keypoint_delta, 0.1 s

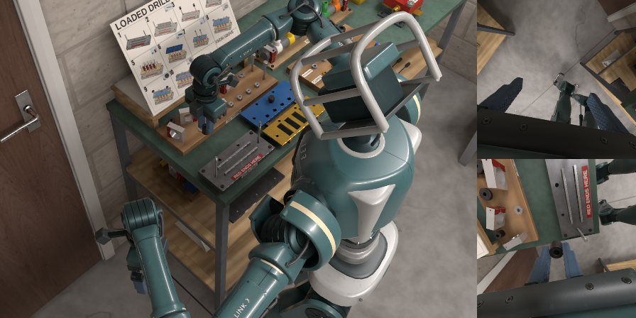R -45 1112 968, 0 100 1, 73 1 -69, 21. L -154 1100 544, 0 100 0, 19 0 98, 110. Base. Camera 1286, 3 79 61, 100 -4 0

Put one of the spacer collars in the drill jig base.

R520507462506500494494500506 L500500500 B500500500
